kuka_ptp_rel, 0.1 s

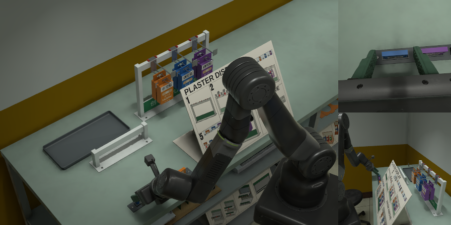R joints -54 41 108 -69 43 -47, 472 291 56, 61 -24 -76, -36 -93 0, 65. Torso joints 413. Base. Camera -143 1178 1363, 37 -64 -67, -87 -49 -2

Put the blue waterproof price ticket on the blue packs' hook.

PTP_REL {A1 0.46, A2 1.00, A3 -0.03, A4 -1.39, A5 -0.51, A6 1.30}
